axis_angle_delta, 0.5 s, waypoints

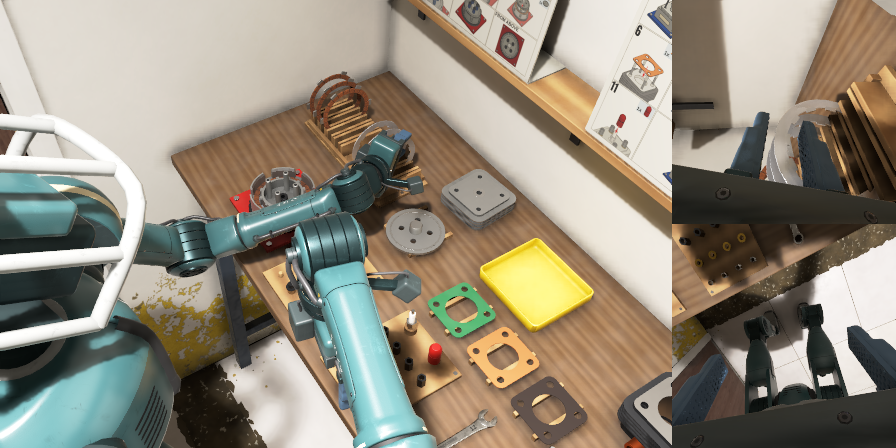R 349 -49 288, 0 0 -100, 0 -100 0, 110. L 654 453 110, 71 66 -25, -28 -6 -96, 28. Base. Camera 214 -482 1047, 21 63 -75, 95 -32 0

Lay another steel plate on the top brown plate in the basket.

right position: 0.0 0.0 0.0
left position: 0.0 0.1 0.2; rotation: -0.07 0.96 0.28 0.3; gripper: 0.0
base: 0.0 0.0 0.0
